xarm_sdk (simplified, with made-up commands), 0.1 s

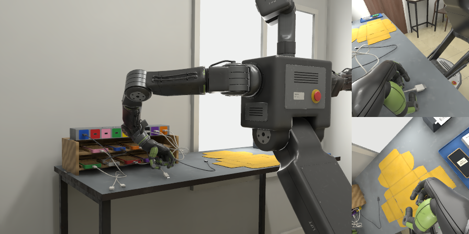R 471 -420 265, -3 91 -42, 55 -33 -77, 8, tips 17 30 107, 18 64 108, 6 44 74, -10 40 66, -21 39 59. L 363 303 27, -46 3 -89, 5 100 1, 15, tips 17 -26 107, 17 -68 108, 6 -43 74, -10 -40 66, -21 -40 59. Base. Camera -830 940 303, 86 -50 -5, -50 -87 1
right.set_servo_cartesian([471.1, -420.0, 265.1, -118.4, -29.2, 17.0])
right.set_gripper_position(75)
right.move_thumb(17.3, 30.2, 106.6)
right.move_index(18.0, 63.7, 107.6)
right.move_middle(5.8, 43.6, 74.5)
right.move_ring(-9.8, 40.0, 66.2)
right.move_little(-21.4, 39.0, 59.3)
left.set_servo_cartesian([363.3, 303.2, 27.4, 179.4, -27.2, 177.3])
left.set_gripper_position(133)
left.move_thumb(16.9, -25.7, 106.8)
left.move_index(17.1, -68.3, 108.2)
left.move_middle(6.1, -43.2, 74.1)
left.move_ring(-9.8, -40.3, 65.7)
left.move_little(-21.1, -39.6, 59.1)
base.move(0.0, 0.0, 0.0)

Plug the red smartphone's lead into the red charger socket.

right.set_servo_cartesian([471.1, -419.9, 265.1, -118.5, -29.2, 17.0])
right.move_thumb(17.3, 30.1, 106.6)
right.move_index(17.5, 63.2, 107.7)
right.move_middle(5.7, 43.8, 74.8)
right.move_ring(-9.9, 40.0, 66.3)
right.move_little(-20.9, 39.2, 59.1)
left.set_servo_cartesian([362.2, 303.8, 26.9, 179.4, -22.4, 178.1])
left.set_gripper_position(134)
left.move_thumb(17.4, -26.0, 106.8)
left.move_index(17.1, -68.3, 108.1)
left.move_middle(6.1, -43.2, 74.2)
left.move_ring(-9.7, -40.3, 65.1)
left.move_little(-20.8, -39.6, 59.2)
base.move(0.0, 0.1, 0.0)
